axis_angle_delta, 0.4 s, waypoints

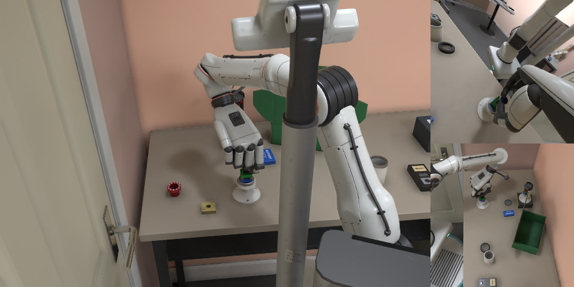R 324 370 100, 1 0 -100, -65 -76 0, 8, tips 24 44 154, 26 82 156, 9 64 89, -14 61 79, -31 59 72. Base. Camera -612 58 854, 76 33 -56, 36 -93 -5

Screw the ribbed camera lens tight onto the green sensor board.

position: -0.4 0.1 -0.1; rotation: 0.06 0.10 -0.99 5.4; gripper: 1.3; thumb: 0.2 -0.3 0.0; index: 0.0 0.4 0.0; middle: 0.0 0.0 0.0; ring: 0.0 0.0 0.0; little: 0.1 -0.1 0.1
base: 0.0 0.0 0.0
